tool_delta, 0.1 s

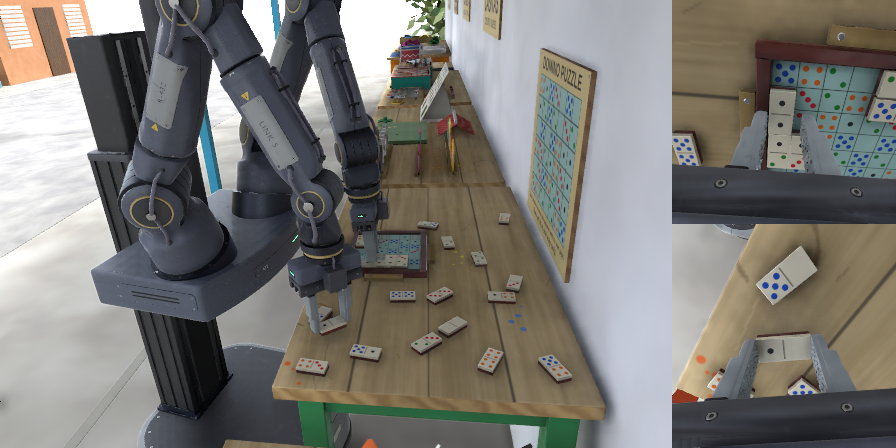R -49 481 686, 0 100 0, 88 0 47, 46. L 39 474 904, 9 100 -1, 17 0 99, 29. Base. Camera 518, -3 41 91, 100 8 0

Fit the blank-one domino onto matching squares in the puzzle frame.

R514520483500500482490 L492525481500500502525 B500500500
